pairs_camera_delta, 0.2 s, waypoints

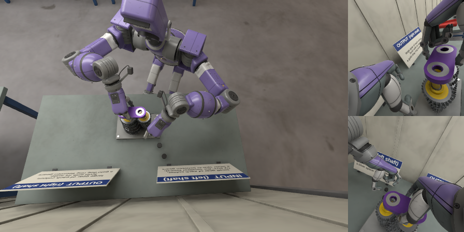R -194 -18 749, 20 33 92, 5 94 -35, 31, tips 15 15 125, 15 77 126, 6 45 63, -10 43 56. L -106 60 785, -27 19 94, 57 -76 32, 28, tips 16 -17 107, 16 -77 108, 6 -44 74, -10 -40 66. Base. Camera 944, 6 -35 -93

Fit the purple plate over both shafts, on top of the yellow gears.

R: position x=+8 y=+11 z=+29 rotation rx=-0.1 ry=+0.0 rz=+0.0 grip=-15 thumb thumb_x=+2 thumb_y=+23 thumb_z=-4 index index_x=+2 index_y=-20 index_z=-4 middle middle_x=+0 middle_y=+0 middle_z=+0 ring ring_x=+0 ring_y=+0 ring_z=+0 | L: position x=+0 y=+0 z=+1 rotation rx=+0.2 ry=-0.2 rz=-0.5 grip=+1 thumb thumb_x=+0 thumb_y=+0 thumb_z=+0 index index_x=+0 index_y=+1 index_z=+0 middle middle_x=+0 middle_y=+0 middle_z=+0 ring ring_x=+0 ring_y=+0 ring_z=+0 | base forward=+0 left=+0 turn_left=+0.0
